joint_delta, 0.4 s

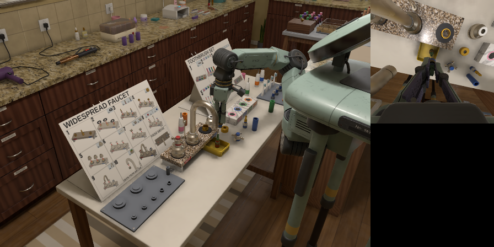R joints 53 115 -56 125 -50 100 -127, 510 109 1011, 1 0 -100, 50 -87 1, 10. Torso joints 580. Base. Camera -210 918 1664, 64 -55 -54, -65 -76 0

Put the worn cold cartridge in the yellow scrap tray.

R510469475588478453544490 B500500500
